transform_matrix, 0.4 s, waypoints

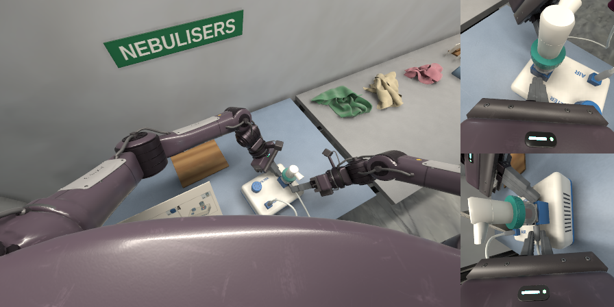R 314 -245 894, -4 76 -65, 36 -60 -72, 12. L 381 -191 886, -37 -59 -71, -84 54 -1, 0. Base. Camera 118 -2 1526, 48 -1 -88, -2 -100 0
right matrix: 0.933 0.357 -0.038 0.314 0.260 -0.601 0.756 -0.245 0.247 -0.715 -0.654 0.894; gripper: 0.012
left matrix: -0.386 -0.844 -0.372 0.381 -0.599 0.536 -0.595 -0.191 0.701 -0.007 -0.713 0.886; gripper: 0.000
base: 0.000 0.000 0.000

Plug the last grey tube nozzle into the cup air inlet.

right matrix: 0.933 0.356 -0.052 0.314 0.272 -0.603 0.750 -0.242 0.235 -0.714 -0.659 0.894; gripper: 0.000
left matrix: -0.379 -0.848 -0.370 0.377 -0.607 0.530 -0.592 -0.193 0.698 0.000 -0.716 0.877
